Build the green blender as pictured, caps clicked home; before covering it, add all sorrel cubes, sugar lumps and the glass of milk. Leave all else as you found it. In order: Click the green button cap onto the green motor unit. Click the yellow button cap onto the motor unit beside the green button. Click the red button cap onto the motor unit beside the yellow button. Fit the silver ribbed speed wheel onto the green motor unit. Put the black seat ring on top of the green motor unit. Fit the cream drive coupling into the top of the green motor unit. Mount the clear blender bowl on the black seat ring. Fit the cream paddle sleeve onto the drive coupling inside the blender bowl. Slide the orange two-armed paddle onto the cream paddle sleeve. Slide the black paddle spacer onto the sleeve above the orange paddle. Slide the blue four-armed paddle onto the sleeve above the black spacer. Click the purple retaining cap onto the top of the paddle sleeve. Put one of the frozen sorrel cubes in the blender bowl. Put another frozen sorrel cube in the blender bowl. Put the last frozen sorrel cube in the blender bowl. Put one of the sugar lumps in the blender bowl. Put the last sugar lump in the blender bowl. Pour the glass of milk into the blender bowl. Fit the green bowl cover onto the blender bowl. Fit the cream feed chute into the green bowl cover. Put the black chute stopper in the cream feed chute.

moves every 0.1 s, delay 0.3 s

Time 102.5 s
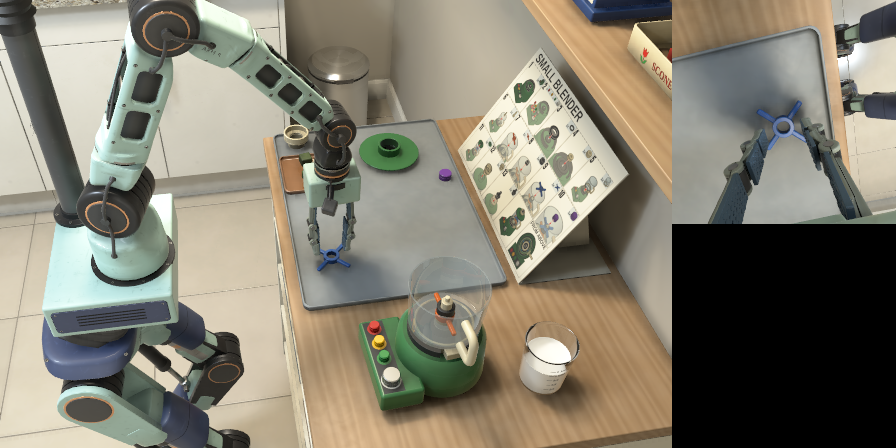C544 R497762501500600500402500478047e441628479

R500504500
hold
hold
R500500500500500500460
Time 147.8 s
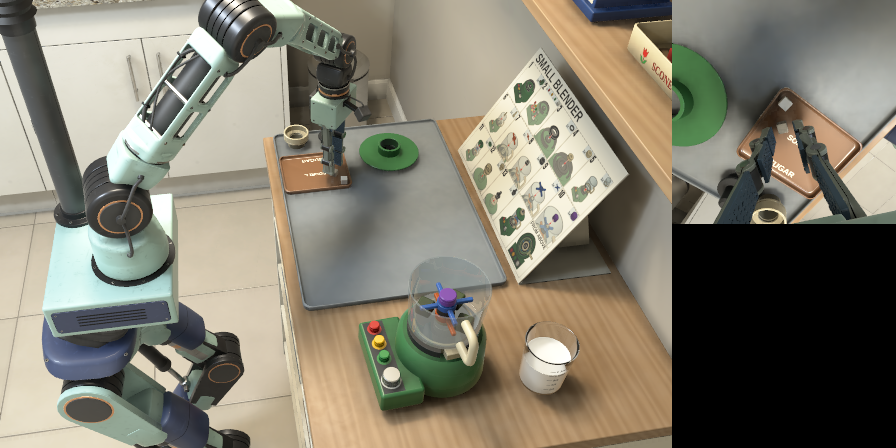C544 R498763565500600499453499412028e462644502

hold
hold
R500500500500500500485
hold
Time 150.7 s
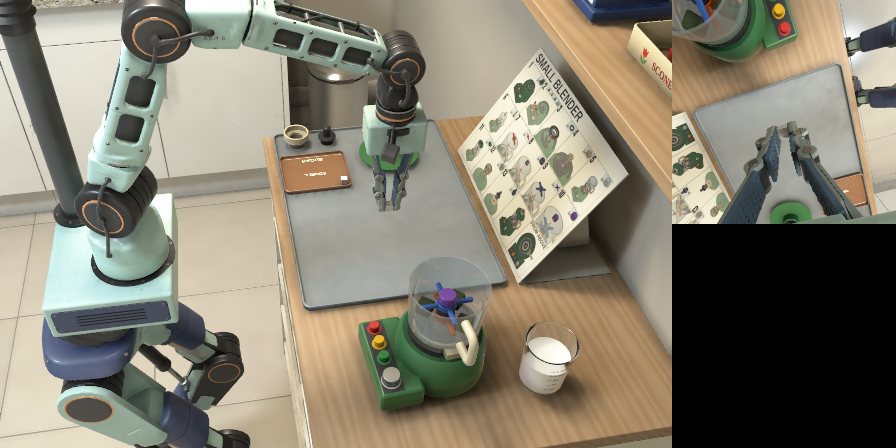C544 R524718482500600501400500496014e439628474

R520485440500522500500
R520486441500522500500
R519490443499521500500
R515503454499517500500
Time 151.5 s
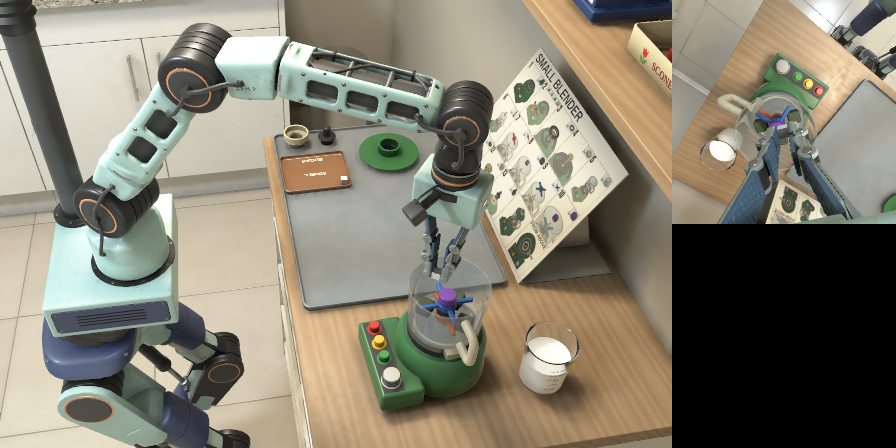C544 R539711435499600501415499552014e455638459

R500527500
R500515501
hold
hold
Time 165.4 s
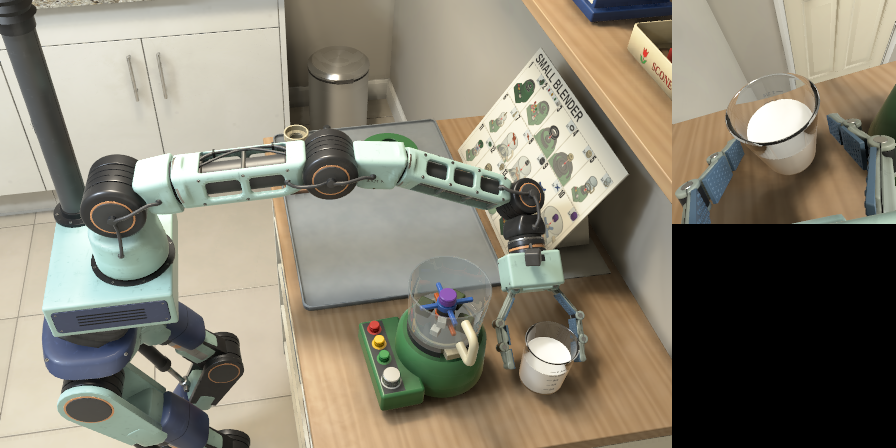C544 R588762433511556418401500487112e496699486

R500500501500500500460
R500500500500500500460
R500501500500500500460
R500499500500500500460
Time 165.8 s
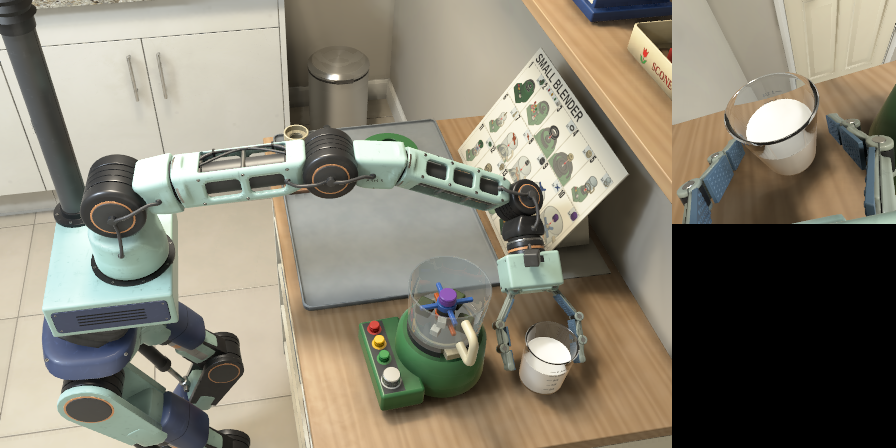C544 R588762433512556418401501487101e496699486

R500500500500500500490
R500500500500500500490
R500500500500500500490
hold
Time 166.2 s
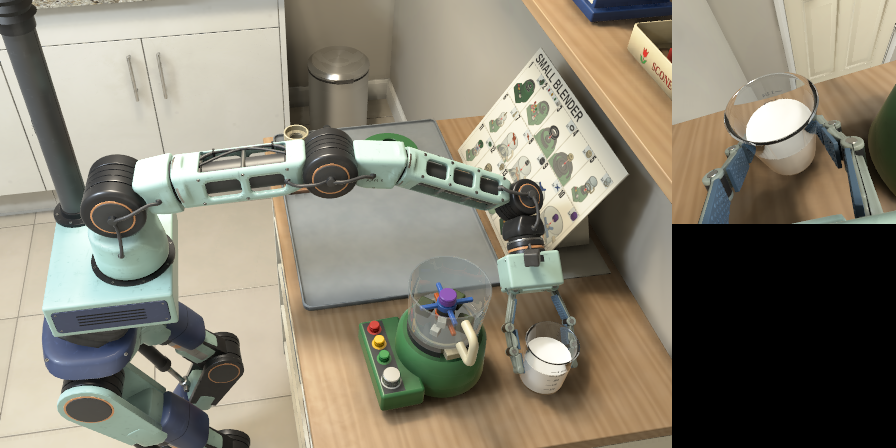C544 R588762433511556418401500487079e496699486

hold
hold
hold
R500492500
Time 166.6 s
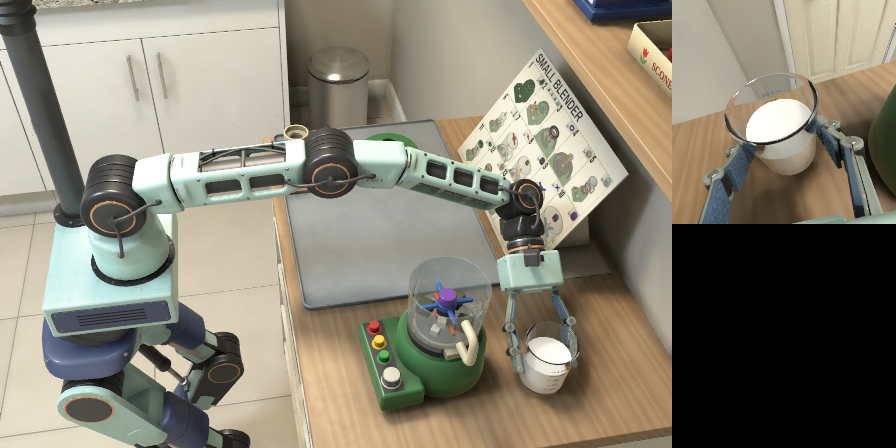C544 R588762433511556418401500487079e496699486

R500484500
R500474500
R500469501500499500500
R499465501e496478496
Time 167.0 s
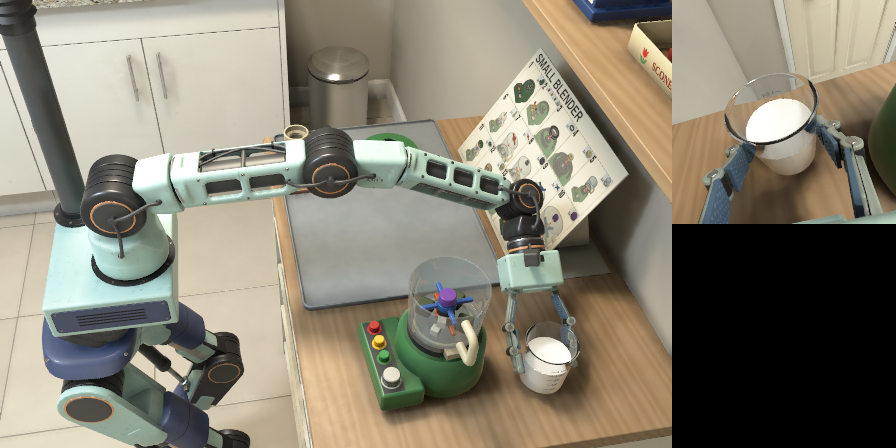C544 R588760433511556418401500487079e495697486

R498461501
R496460501
R495459504
R493458506
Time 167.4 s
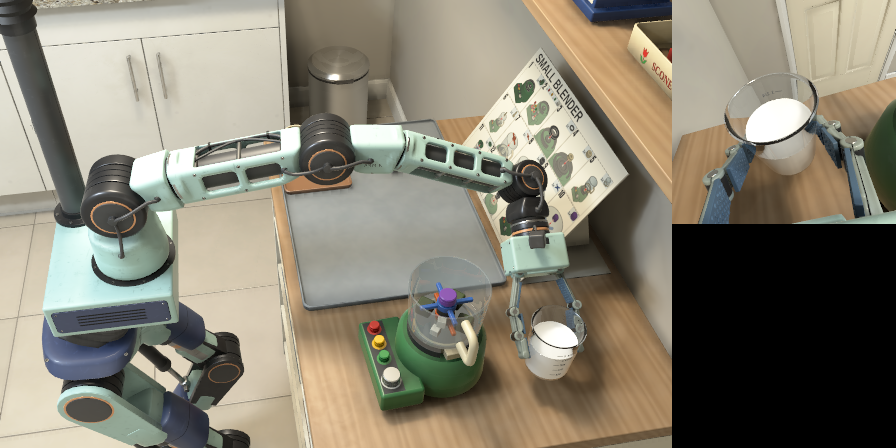C544 R588747434512556418401500486079e493688485

R492459508
R489461510501501499500
R487464512502501499500
R484467515503502498500
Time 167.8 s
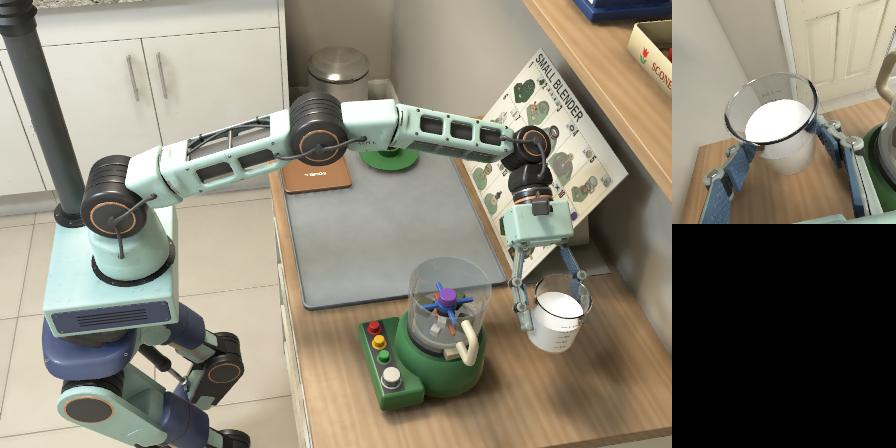C544 R585730435512556418401500485079e489677486

R482471518504503497500
R480475520505504497500
R479479521506505496500
R478484523508506496500
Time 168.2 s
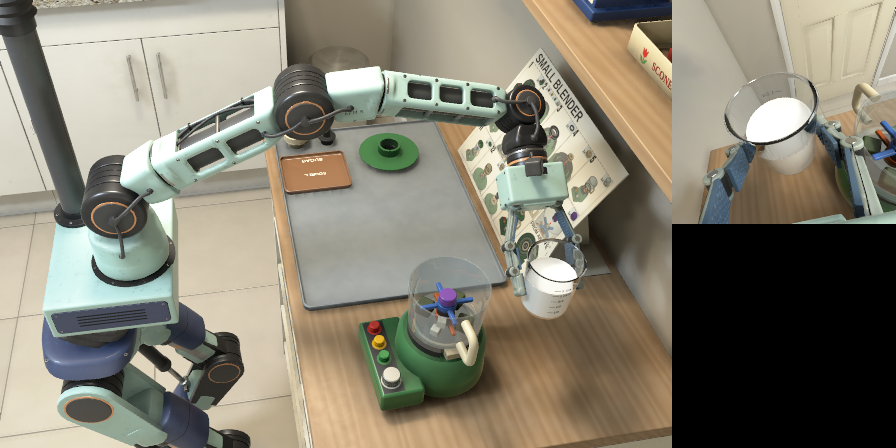C544 R579715441512559420401503488079e483664488

R479488524509508496500
R481494523510510496500
R483499522510511497500e495495497
R483504519509511498500
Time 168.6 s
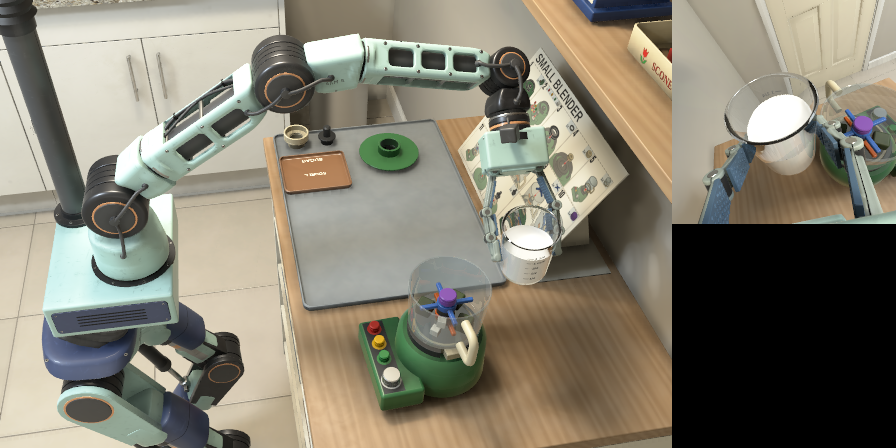C544 R570707451510567426401510496079e476655489

R483509515508511499500
R486512511507510500500
R489511508506508500500
R494506504
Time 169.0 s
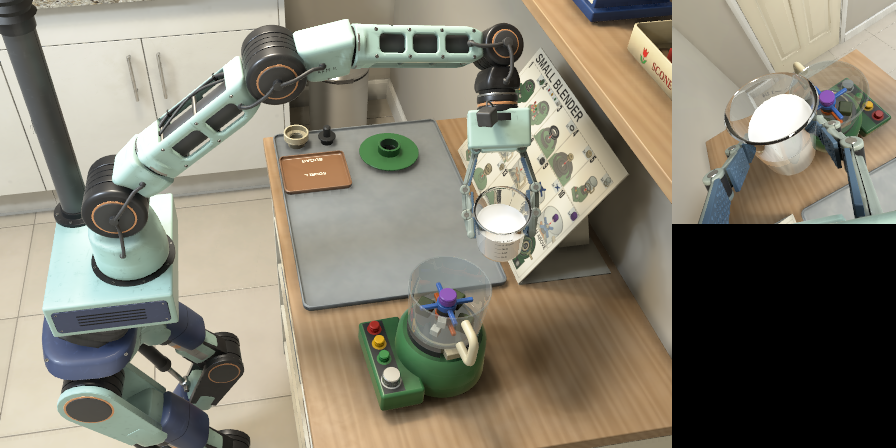C544 R562708460502577436402514514079e475653488

R497501502501501500500
R499499501
hold
hold
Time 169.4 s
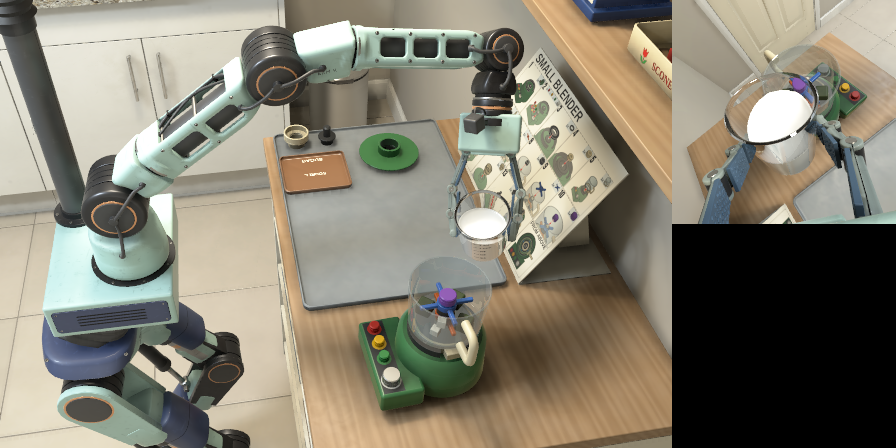C544 R558712462496581441404513523079e475653488

hold
hold
hold
R499498499505500496500
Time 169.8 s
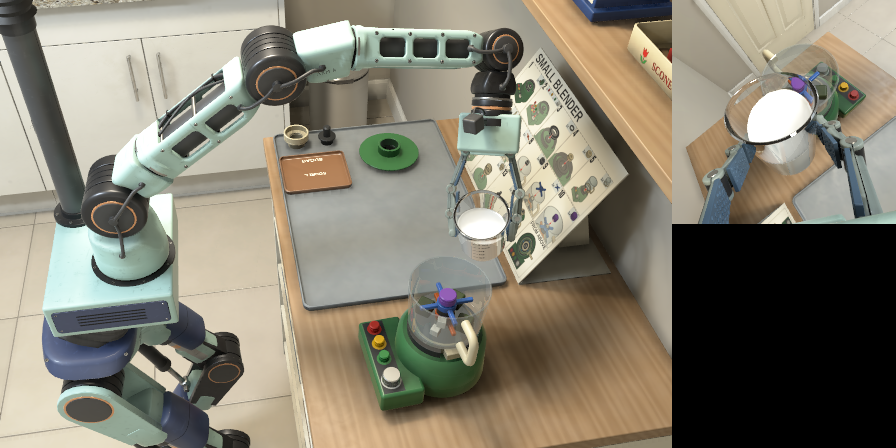C544 R558712462496581442404513524079e475653488

R499498498511500492500
R497496497514501491500
R498497498514501491500
R498498499513500491500
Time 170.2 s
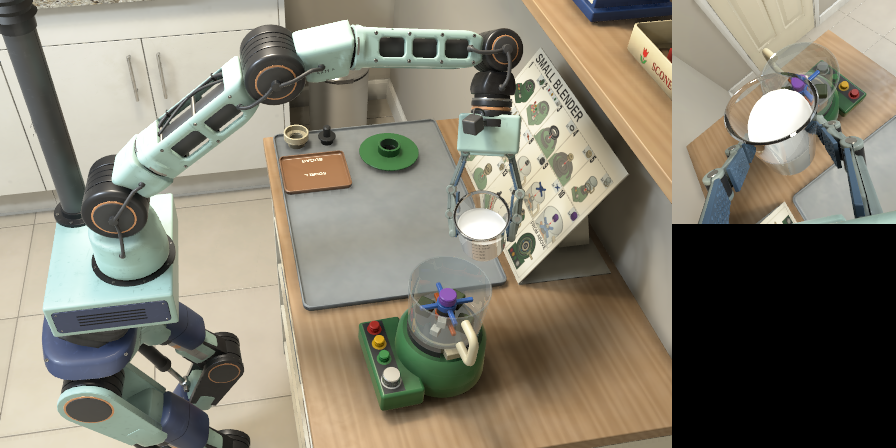C544 R558712462500584446404515524079e471649484

R498497498513500491500
R498497498514500492500
R498498498513500492500
R498497498513500492500
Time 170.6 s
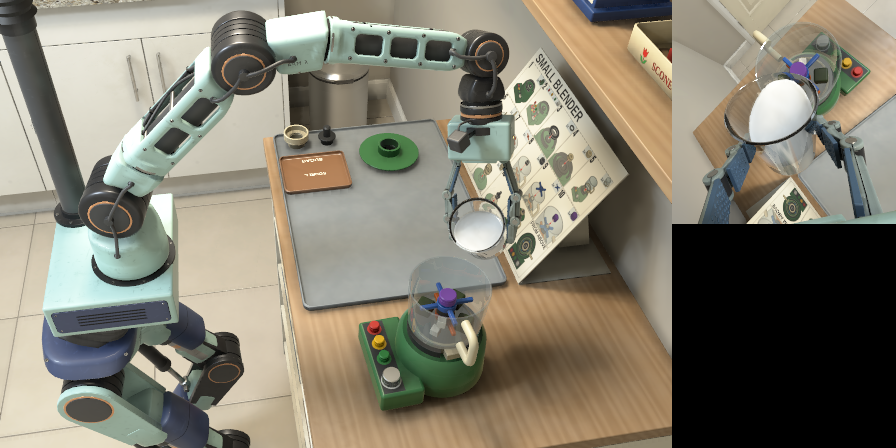C544 R558712461512593464407523529079e461640477

R498496498512500492500
R499496498512500492500
R498497499511500493500
R498496498511500493500
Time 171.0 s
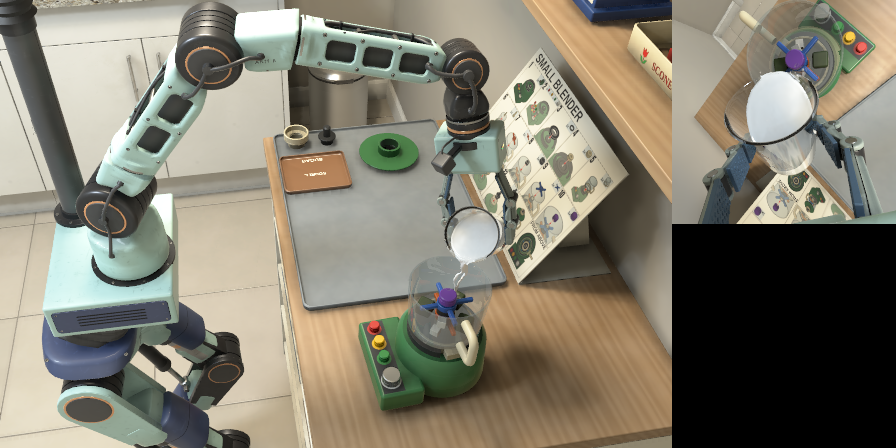C544 R557711460524596484410528534079e452634470

R498497498510500493500
R498497498510500494500
R499497499510500494500
R499496498510500494500
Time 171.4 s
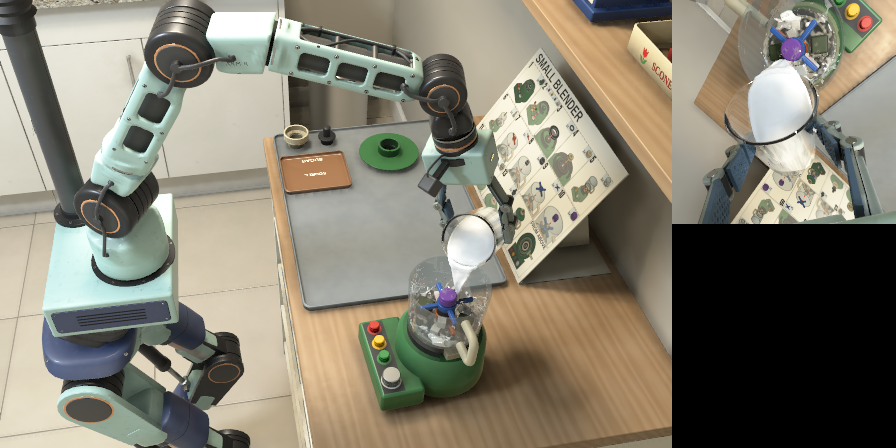C544 R557710459535594500414532539079e445631466

R498496498510500494500
R498495497510500494500
R498494497509500494500
R497494497509500494500
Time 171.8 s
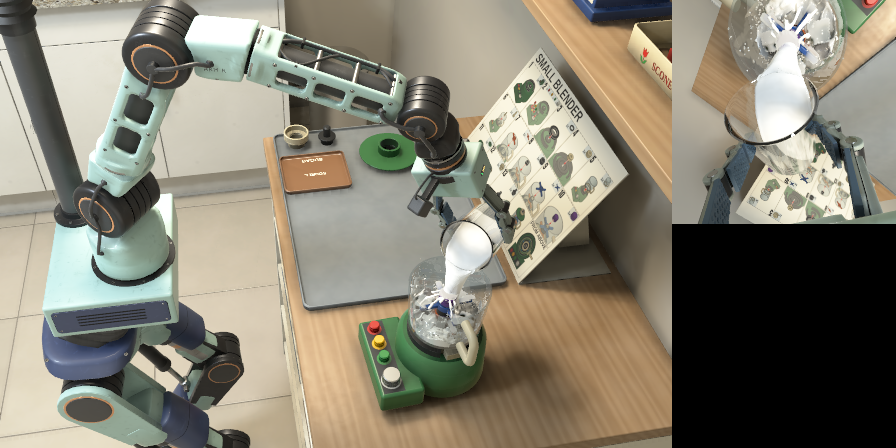C544 R556709459544589514417534544079e440630462

R498495497509500494500
R497495497510500494500
R497494496510500494500e491501486
R497493495510500494500
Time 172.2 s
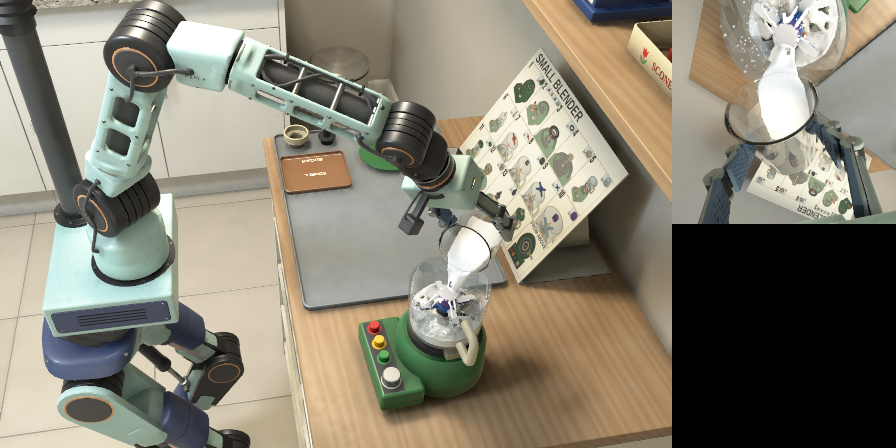C544 R555707458552581526420535549079e436629459

R497494494510500494500
R497495495511500493500
R496495495510500494500
R497496497506500496500
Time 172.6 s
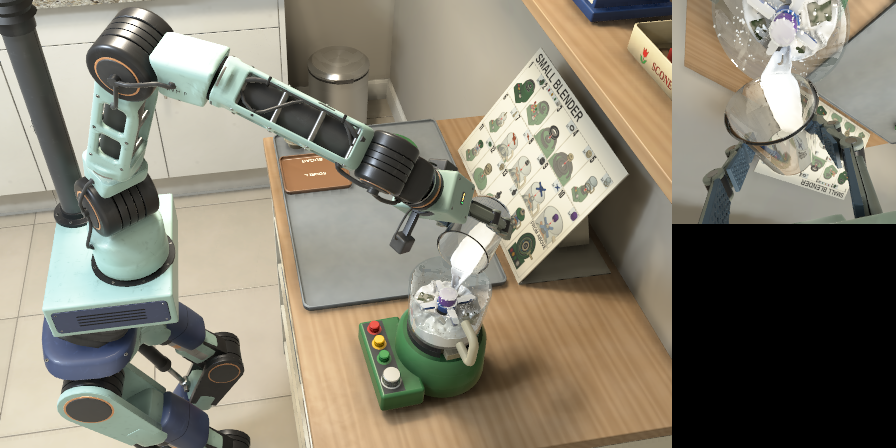C544 R554705456559572538423535554079e433629453

R499498500
hold
hold
hold
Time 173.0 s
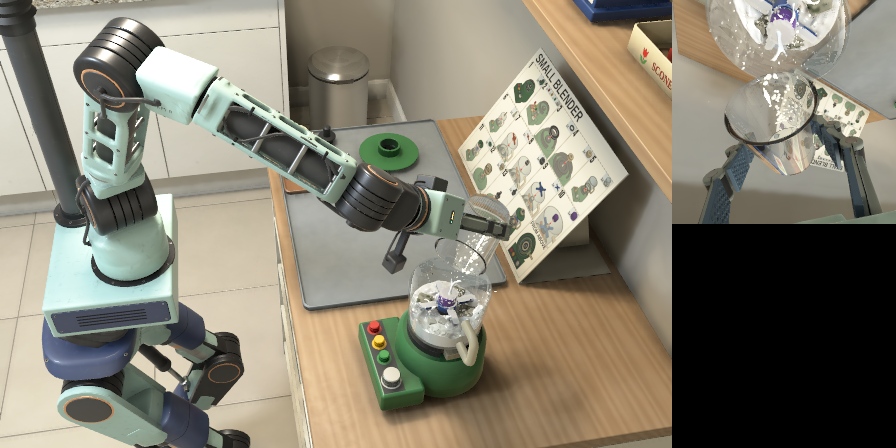C544 R553703454564562545426534558079e431630450

hold
hold
R501499499498500501500
R503498499496500502500
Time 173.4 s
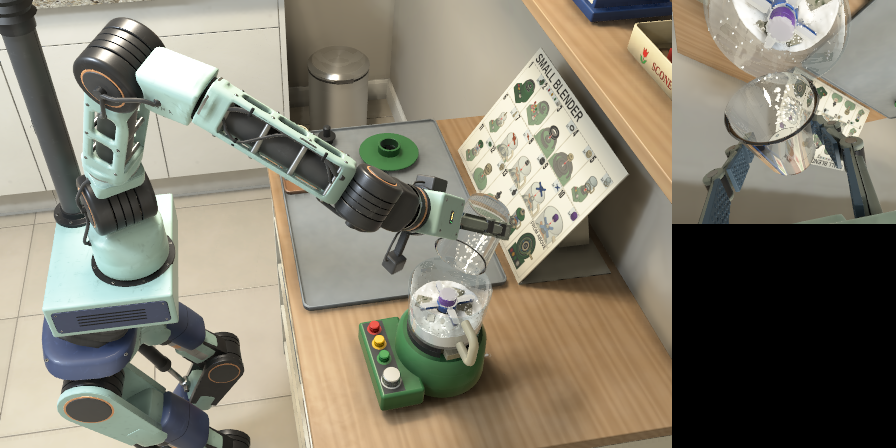C544 R553703454564562545426534558079e431630450

R505498499494500503500
R506498499492500504500
R507499498489501505500
R509500498488500505500
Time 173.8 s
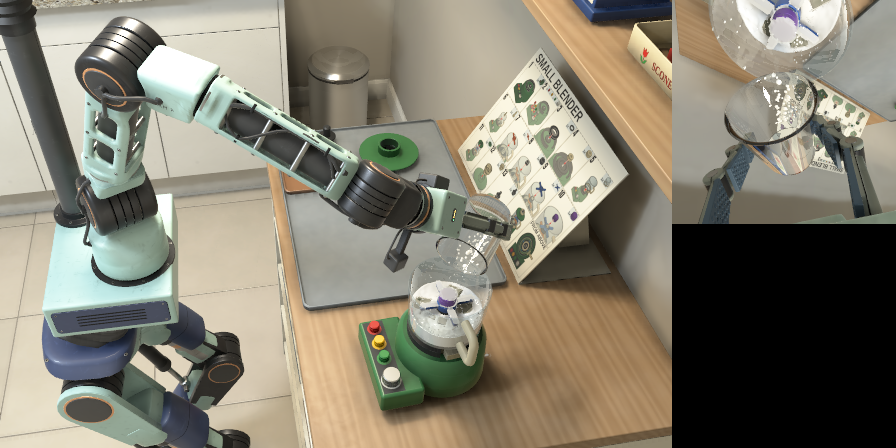C544 R554703454562565543425535556079e432630451

R511500497486500506500
R512501496485500506500
R513501497484500506500
R514503496484500507500
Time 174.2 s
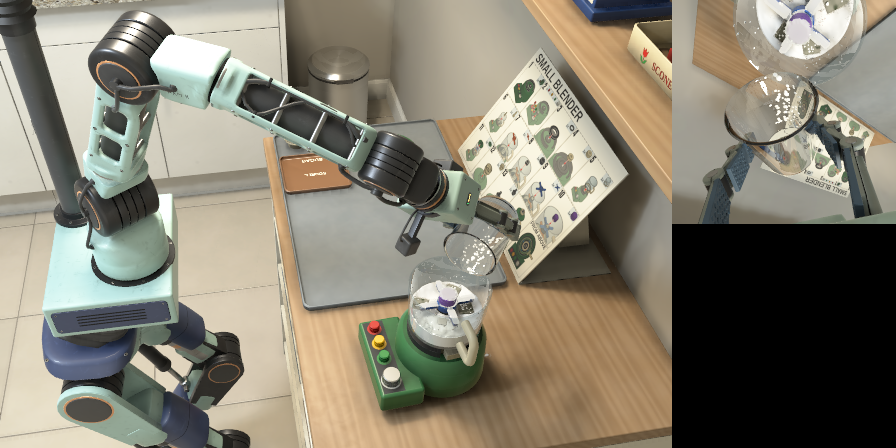C544 R557703453557576531422537550079e437630456

R515504495483500507500
R516505495482499507500
R517506495482498507500
R518509494483498507500
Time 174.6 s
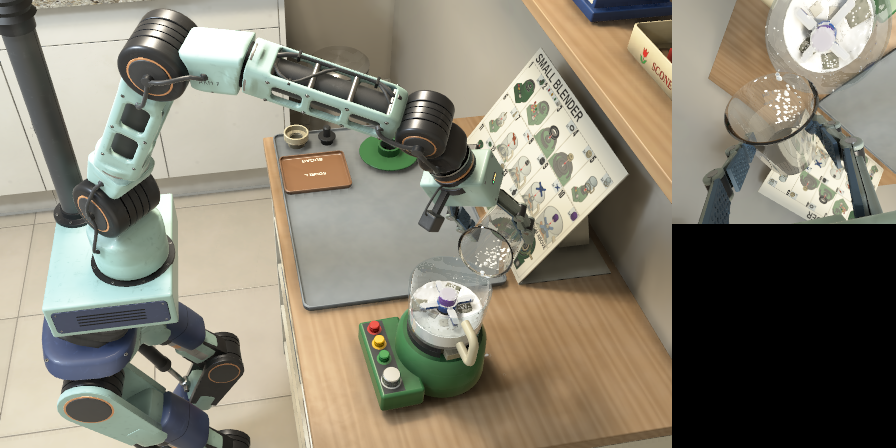C544 R563704451548587512418540541079e446633460

R518511493483498507500
R517512493483498507500
R516514493482498507500
R516516493482497507500
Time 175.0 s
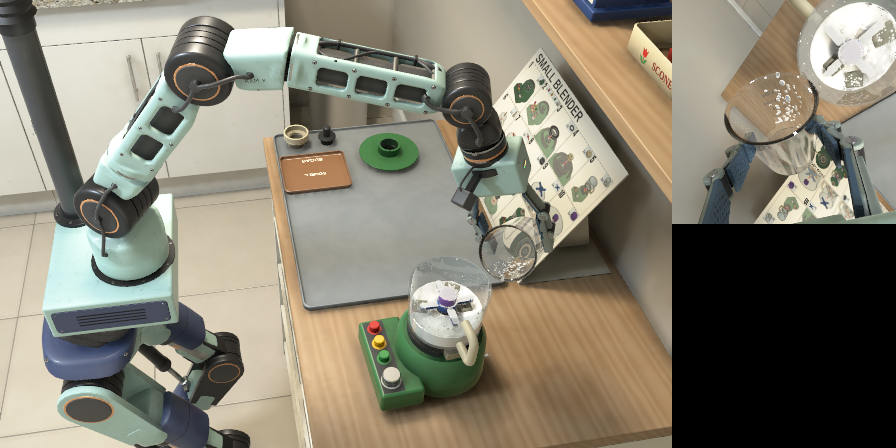C544 R571707448537592489412539528079e460640466

R516518493483497507500
R515521492483497507500
R513523491483497507500
R511525491483496508500
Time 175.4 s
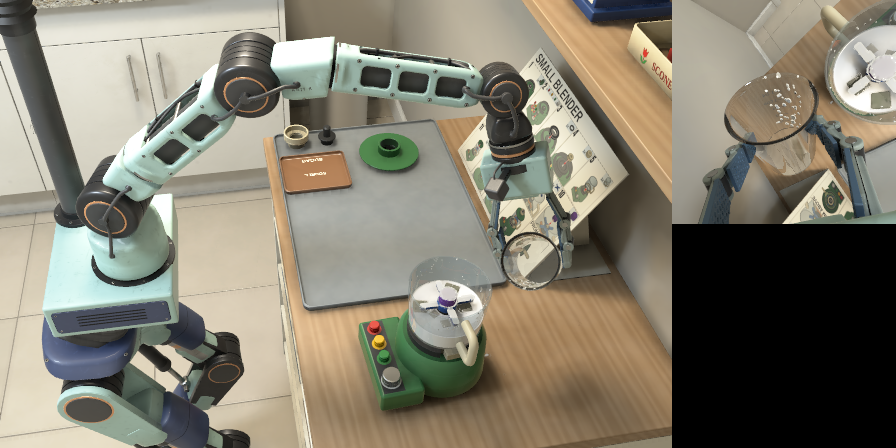C544 R578714445528590466407534515079e473651473

R509526490484496508500
R509527490485496507500
R508529491485496507500
R506530491486497507500
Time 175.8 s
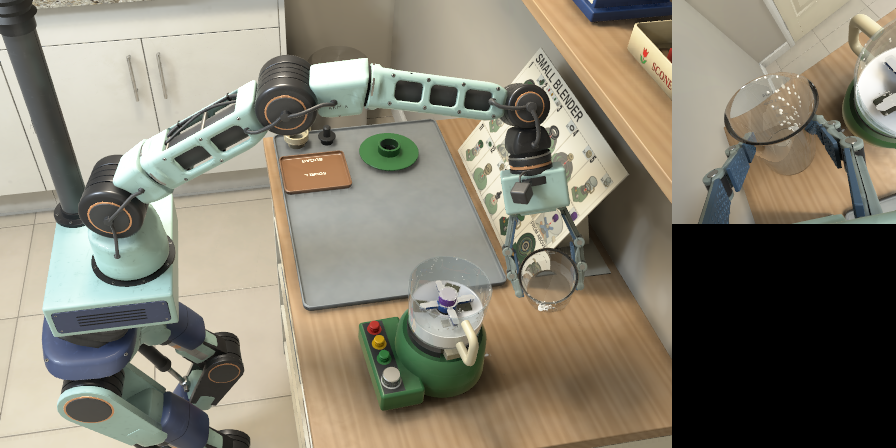C544 R584724441519581445403525503079e484665480

R504531491487497507500
R502530492488497507500
R501531493489497506500
R501531493491497505500
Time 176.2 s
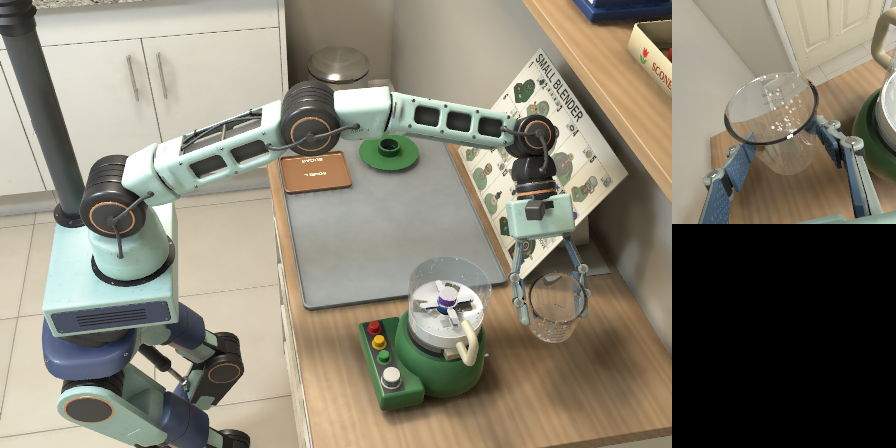C544 R587737437514569429401514494079e491680485

R501528494493497504500
R500526496495498503500
R499524498497499502500e504517499
R499519500498499501500e503511498
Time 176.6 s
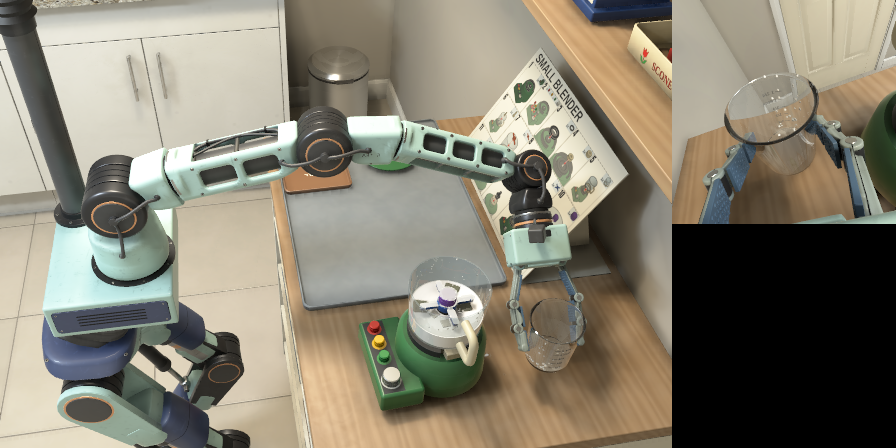C544 R588751434511559420401503489079e494692488

R499511500
R500506500
R500502500501500500500
hold
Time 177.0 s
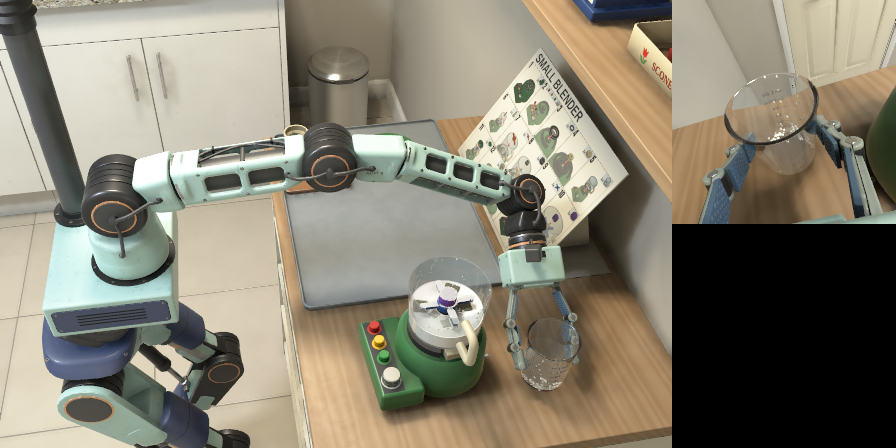C544 R588761433511555418401500487079e495698488

hold
hold
R500500500500500500529
hold
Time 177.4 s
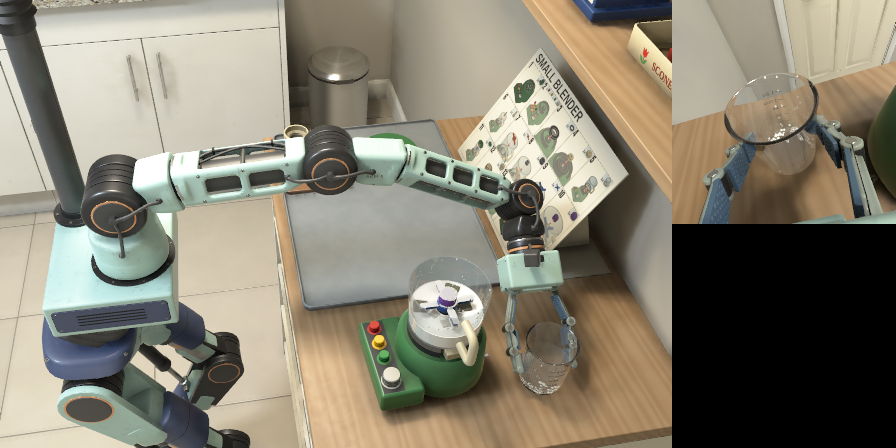C544 R588762433511556418401500487079e496698488

hold
hold
hold
hold
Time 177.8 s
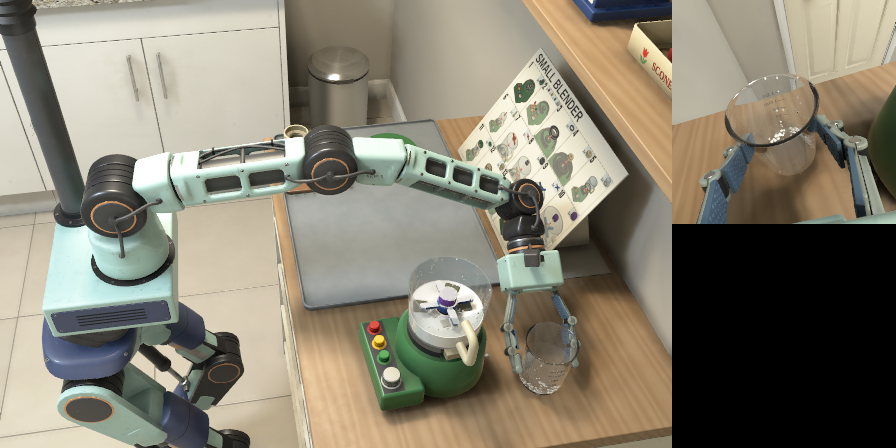C544 R588762433511556418401500487095e496698488

R500493500
R500481500
R500465501
R500451501
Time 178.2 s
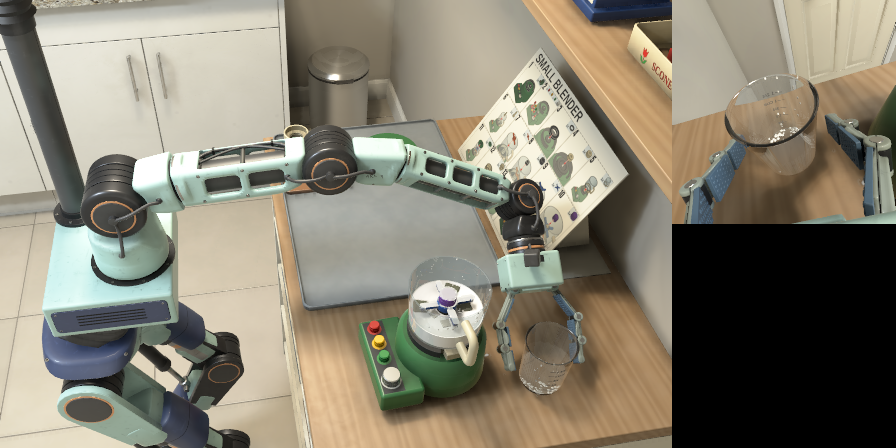C544 R588761433511556418401500487108e495698488

R500442500
R501439500
R498441506501500500500
R493448519503498501500
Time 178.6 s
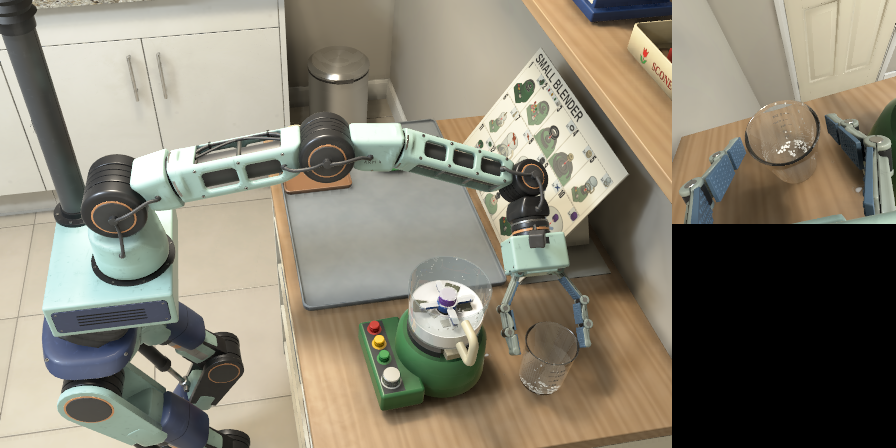C544 R588744433511556418401500486108e493687488

R487465534505496502460
R482490548508494503460
R479507557510492504460
R478513557510492504463e478468509
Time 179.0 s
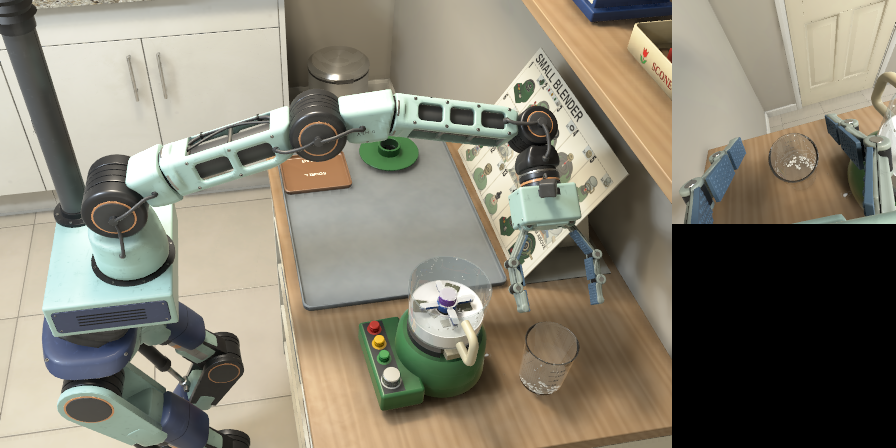C544 R586721439513559420401500484108e488674490

R478514558511492504500
R478514558511493504500
R478514557511493504500
R478515558511492504500
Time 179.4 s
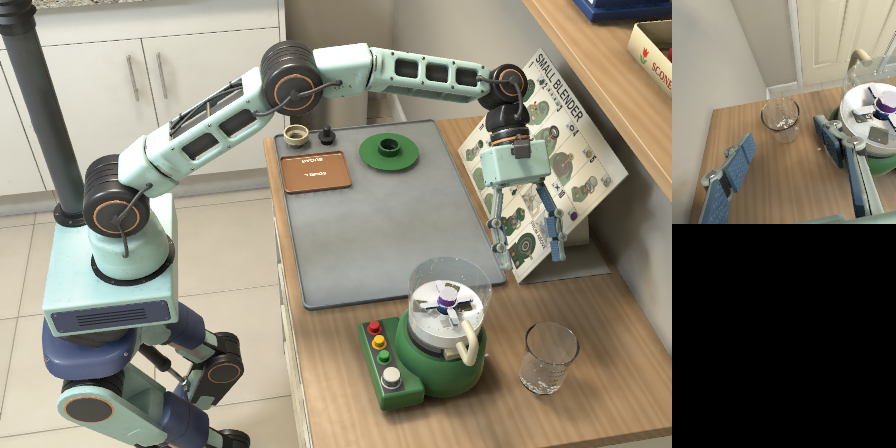C544 R576723463519570431404498472067e478658495

R478513557511492504500
R478513556510493504500
R479514557510493504500e492493504
R479514557510492505500
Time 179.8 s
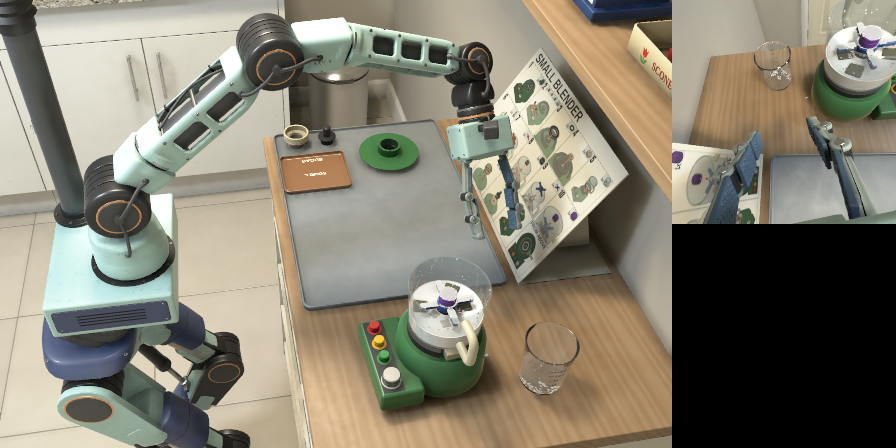C544 R567729488522581446408498460064e471651499

R478513557510492506500
R478513557509493507500
R478514558509492508500
R478514558509492507500
